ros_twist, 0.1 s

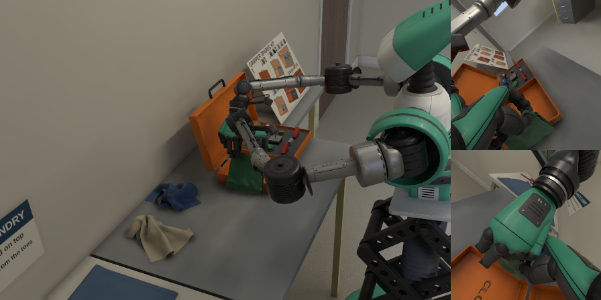R 593 4 939, 0 0 -100, -1 100 0, 0, tips 17 43 123, 24 57 125, 7 56 124, -11 43 56, -22 42 51. L 512 5 936, -1 0 -100, 1 100 0, 0, tips 15 -42 123, 24 -57 125, 7 -57 125, -10 -43 56, -22 -42 51. Base. Camera -54 1332 1838, 40 -76 -51, -90 -43 -6

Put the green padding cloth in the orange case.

right_twist: {linear: {x: 0.000, y: -0.071, z: -0.023}, angular: {x: 0.00, y: 0.00, z: 0.00}}
right_gripper: {position: 0.000}
right_thumb: {thumb_x: 0.000, thumb_y: 0.000, thumb_z: 0.000}
right_index: {index_x: 0.000, index_y: 0.000, index_z: 0.000}
right_middle: {middle_x: 0.000, middle_y: 0.000, middle_z: 0.000}
right_ring: {ring_x: 0.000, ring_y: 0.000, ring_z: 0.000}
right_little: {little_x: 0.000, little_y: 0.000, little_z: 0.000}
left_twist: {linear: {x: 0.001, y: -0.074, z: -0.026}, angular: {x: 0.00, y: 0.00, z: 0.00}}
left_gripper: {position: 0.000}
left_thumb: {thumb_x: 0.000, thumb_y: 0.000, thumb_z: 0.000}
left_index: {index_x: 0.000, index_y: 0.000, index_z: 0.000}
left_middle: {middle_x: 0.000, middle_y: 0.000, middle_z: 0.000}
left_ring: {ring_x: 0.000, ring_y: 0.000, ring_z: 0.000}
left_little: {little_x: 0.000, little_y: 0.000, little_z: 0.000}
cmd_vel: {linear: {x: 0.000, y: 0.000}, angular: {z: 0.00}}
